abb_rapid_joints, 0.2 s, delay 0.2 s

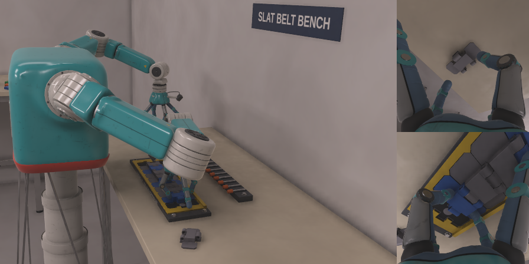R joints 52 58 -66 132 68 -88 81, 316 -219 27, 1 1 -100, 100 2 1, 38, tips 0 -26 122, 95 0 110, 0 25 122, -91 0 113. L joints 73 82 -86 104 -86 70 -42, 433 416 77, 1 0 -100, 21 -98 0, 62, tips 0 38 123, 96 0 108, 0 -37 123, -97 0 108. Torso joints 471. Base. Camera -66 -1377 586, 34 90 -29, 94 -35 3
T_ROB_R: MoveAbsJ [52.0,58.3,-65.8,131.8,67.9,-88.4,80.8], vmax, fine, tool0;
T_ROB_R: g_MoveTo 37.6;
T_ROB_R: Set_thumb [0.0,-26.4,122.0];
T_ROB_R: Set_index [95.1,0.0,109.5];
T_ROB_R: Set_middle [0.0,24.6,122.5];
T_ROB_R: Set_ring [-91.2,0.0,113.0];
T_ROB_L: MoveAbsJ [73.4,82.5,-85.8,103.9,-86.3,69.6,-42.1], vmax, fine, tool0;
T_ROB_L: g_MoveTo 61.7;
T_ROB_L: Set_thumb [0.0,37.6,123.3];
T_ROB_L: Set_index [96.4,0.0,108.4];
T_ROB_L: Set_middle [0.0,-37.5,123.2];
T_ROB_L: Set_ring [-96.7,0.0,108.2];
Set_torso [471.2];
Set_base [0.0,0.0,0.0];

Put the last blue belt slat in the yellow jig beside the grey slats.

T_ROB_R: MoveAbsJ [52.2,58.4,-65.7,131.8,68.2,-88.5,80.7], vmax, fine, tool0;
T_ROB_R: g_MoveTo 45.7;
T_ROB_R: Set_thumb [0.0,-31.7,122.4];
T_ROB_R: Set_index [94.0,0.0,110.6];
T_ROB_R: Set_middle [0.0,28.7,122.9];
T_ROB_R: Set_ring [-91.8,0.0,113.3];
T_ROB_L: MoveAbsJ [69.4,82.1,-87.1,104.1,-89.2,65.3,-41.0], vmax, fine, tool0;
T_ROB_L: Set_thumb [0.0,37.0,123.0];
T_ROB_L: Set_index [96.3,0.0,108.5];
T_ROB_L: Set_middle [0.0,-38.3,123.1];
T_ROB_L: Set_ring [-97.1,0.0,107.8];
